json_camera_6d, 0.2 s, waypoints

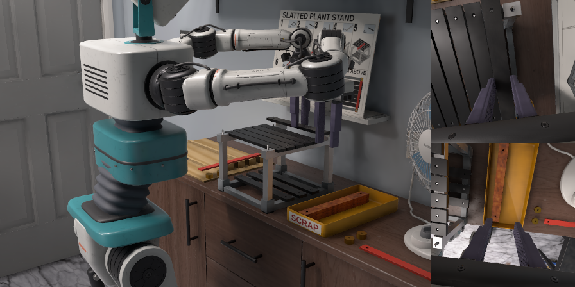R 295 -8 1512, 1 96 28, 57 22 -79, 42. L 262 -66 1773, 2 96 27, 82 -17 54, 29. Base. Camera 642, -2 -96 -27
{"right": {"position": [0.295, -0.008, 1.512], "rotation": [0.820, -0.167, 0.547, 0.572, 0.219, -0.790], "gripper": 0.042}, "left": {"position": [0.262, -0.066, 1.773], "rotation": [-0.567, -0.213, 0.796, 0.824, -0.170, 0.541], "gripper": 0.029}, "base": [0.000, 0.000, 0.000]}

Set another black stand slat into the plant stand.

{"right": {"position": [0.295, -0.008, 1.512], "rotation": [0.820, -0.167, 0.547, 0.572, 0.219, -0.790], "gripper": 0.042}, "left": {"position": [0.261, -0.060, 1.776], "rotation": [-0.569, -0.211, 0.795, 0.822, -0.172, 0.543], "gripper": 0.000}, "base": [0.000, 0.000, 0.000]}
